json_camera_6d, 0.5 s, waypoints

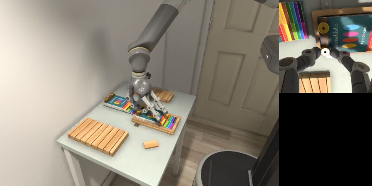R -1 75 879, 1 85 53, 83 29 -47, 18, tips 0 -22 176, 30 125 157, 0 19 178, -30 124 157. Base. Camera 599, -1 -85 -53
{"arm": {"position": [-0.001, 0.075, 0.879], "rotation": [0.553, -0.447, 0.703, 0.833, 0.290, -0.472], "gripper": 0.018, "thumb": [0.000, -0.022, 0.176], "index": [0.030, 0.125, 0.157], "middle": [0.000, 0.019, 0.178], "ring": [-0.030, 0.124, 0.157]}, "base": [0.000, 0.000, 0.000]}

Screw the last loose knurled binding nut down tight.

{"arm": {"position": [-0.001, 0.077, 0.880], "rotation": [0.999, -0.030, 0.030, 0.041, 0.530, -0.847], "gripper": 0.000, "thumb": [0.000, -0.014, 0.173], "index": [0.030, 0.111, 0.168], "middle": [0.000, 0.007, 0.173], "ring": [-0.030, 0.111, 0.168]}, "base": [0.000, 0.000, 0.000]}
